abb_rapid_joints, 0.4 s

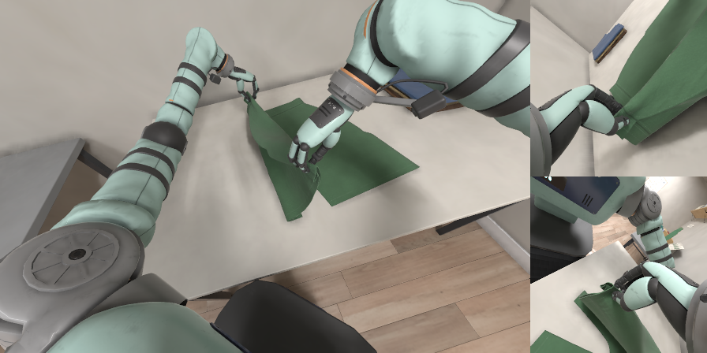R joints 103 28 -57 88 152 -101 -22, 404 85 187, 0 0 -100, -74 67 0, 0, tips 12 41 100, 18 52 105, 2 50 105. L joints 69 51 -5 52 102 -105 -12, 676 396 97, 0 0 -100, -74 67 0, 1, tips 15 -35 103, 18 -49 105, 6 -48 105. Torso joints 149. Base. Head 28 42. Camera 197 41 448, 46 35 -82, 45 -88 -12
T_ROB_R: MoveAbsJ [103.4,28.2,-57.1,88.1,152.3,-101.4,-21.8], vmax, fine, tool0;
T_ROB_R: g_MoveTo 0.0;
T_ROB_R: Set_thumb [11.6,41.2,100.1];
T_ROB_R: Set_index [17.6,51.7,105.1];
T_ROB_R: Set_middle [2.2,50.3,104.8];
T_ROB_L: MoveAbsJ [69.4,51.2,-4.8,51.6,102.0,-104.9,-12.1], vmax, fine, tool0;
T_ROB_L: g_MoveTo 0.8;
T_ROB_L: Set_thumb [15.0,-35.0,102.7];
T_ROB_L: Set_index [18.1,-48.7,105.3];
T_ROB_L: Set_middle [5.9,-48.2,104.9];
Set_torso [149.1];
Set_base [0.0,0.0,0.0];
Set_head [28.0,42.0];

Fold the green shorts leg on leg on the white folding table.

T_ROB_R: MoveAbsJ [102.3,32.1,-56.8,83.9,156.7,-107.6,-25.7], vmax, fine, tool0;
T_ROB_R: Set_thumb [17.7,67.1,81.7];
T_ROB_R: Set_index [16.6,24.6,90.9];
T_ROB_R: Set_middle [4.0,36.9,98.3];
T_ROB_L: MoveAbsJ [73.5,48.9,-6.3,46.6,99.2,-103.2,-13.9], vmax, fine, tool0;
T_ROB_L: g_MoveTo 0.0;
T_ROB_L: Set_thumb [18.9,-68.9,80.3];
T_ROB_L: Set_index [15.8,-21.5,89.9];
T_ROB_L: Set_middle [4.1,-35.1,98.3];
Set_base [0.0,0.2,0.0];
Set_head [27.9,42.1];
